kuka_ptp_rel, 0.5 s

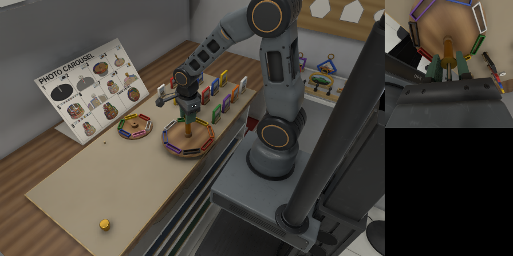R joints 2 10 131 -1 38 -62, 391 -11 142, 2 -1 -100, 88 -48 2, 31. Torso joints 543. Base. Camera -9 590 770, 39 -61 -69, -85 -53 -1

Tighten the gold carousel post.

PTP_REL {A1 0.05, A2 0.52, A3 -0.67, A4 0.03, A5 1.28, A6 59.74}
GRIP(27.3)
